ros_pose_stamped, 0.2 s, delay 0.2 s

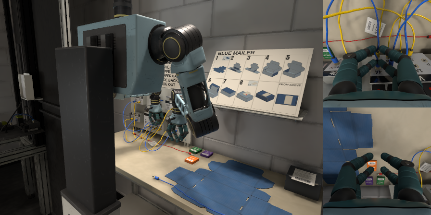R 369 -23 156, 0 1 -100, 0 100 1, 15, tips 19 -15 131, 19 16 131, -19 16 131, -19 -15 131. L 529 261 144, 10 0 -100, 6 100 1, 5, tips 19 12 130, 19 -9 130, -19 -8 129, -19 9 130. Base. Camera -422 -582 520, 75 63 -21, 65 -76 2
right_pose: {position: {x: 0.3694, y: -0.0229, z: 0.1556}, orientation: {x: -0.002, y: -1.000, z: -0.003, w: 0.001}}
right_gripper: {position: 0.0148}
right_thumb: {thumb_x: 0.0188, thumb_y: -0.0154, thumb_z: 0.1312}
right_index: {index_x: 0.0186, index_y: 0.0156, index_z: 0.1308}
right_middle: {middle_x: -0.0186, middle_y: 0.0156, middle_z: 0.1309}
right_ring: {ring_x: -0.0186, ring_y: -0.0155, ring_z: 0.1312}
left_pose: {position: {x: 0.5293, y: 0.2615, z: 0.1443}, orientation: {x: 0.032, y: 0.998, z: 0.002, w: 0.050}}
left_gripper: {position: 0.0048}
left_thumb: {thumb_x: 0.0187, thumb_y: 0.0116, thumb_z: 0.1305}
left_index: {index_x: 0.0186, index_y: -0.0094, index_z: 0.1297}
left_middle: {middle_x: -0.0186, middle_y: -0.0081, middle_z: 0.1293}
left_ring: {ring_x: -0.0186, ring_y: 0.0092, ring_z: 0.1297}
base: {forward: 0.0000, left: 0.0000, turn_left: 0.000}

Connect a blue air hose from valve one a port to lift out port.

right_pose: {position: {x: 0.3372, y: -0.0953, z: 0.1473}, orientation: {x: -0.135, y: -0.991, z: -0.003, w: 0.001}}
right_gripper: {position: 0.0149}
right_index: {index_x: 0.0186, index_y: 0.0150, index_z: 0.1311}
right_middle: {middle_x: -0.0186, middle_y: 0.0163, middle_z: 0.1310}
right_ring: {ring_x: -0.0186, ring_y: -0.0149, ring_z: 0.1312}
left_pose: {position: {x: 0.4834, y: 0.2618, z: 0.1627}, orientation: {x: 0.032, y: 0.998, z: 0.002, w: 0.046}}
left_gripper: {position: 0.0153}
left_thumb: {thumb_x: 0.0187, thumb_y: 0.0152, thumb_z: 0.1311}
left_index: {index_x: 0.0186, index_y: -0.0159, index_z: 0.1314}
left_middle: {middle_x: -0.0186, middle_y: -0.0153, middle_z: 0.1308}
left_ring: {ring_x: -0.0186, ring_y: 0.0157, ring_z: 0.1314}
base: {forward: -0.0002, left: -0.0002, turn_left: 0.000}
